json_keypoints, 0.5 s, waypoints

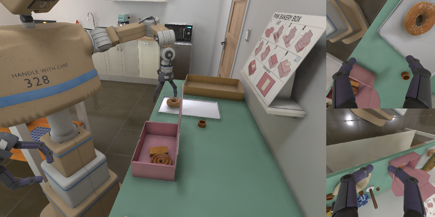R 358 -207 190, 13 50 -85, -32 84 44, 33, tips 0 -26 146, 0 24 146. L 323 429 131, 3 -5 -100, 38 92 -4, 122, tips 0 70 146, 0 -69 147. Base. Camera 789 -284 573, -48 71 -52, 82 57 2
{"right": {"points": [342.2, -267.5, 293.0, 366.2, -229.3, 178.7, 349.0, -184.8, 202.3], "thumb": [0.0, -25.5, 146.0], "index": [0.0, 24.3, 146.2]}, "left": {"points": [320.0, 435.9, 251.2, 350.0, 495.0, 128.6, 296.4, 363.9, 134.2], "thumb": [0.0, 69.5, 146.0], "index": [0.0, -68.8, 146.5]}, "base": [0.0, 0.0, 0.000]}

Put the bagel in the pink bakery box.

{"right": {"points": [342.2, -266.9, 293.4, 366.3, -228.9, 179.0, 349.0, -184.2, 202.7], "thumb": [0.0, -25.0, 145.6], "index": [0.0, 24.7, 146.1]}, "left": {"points": [291.5, 580.2, 210.2, 320.9, 644.2, 89.9, 261.7, 515.5, 90.5], "thumb": [0.0, 69.4, 146.0], "index": [0.0, -68.9, 146.5]}}
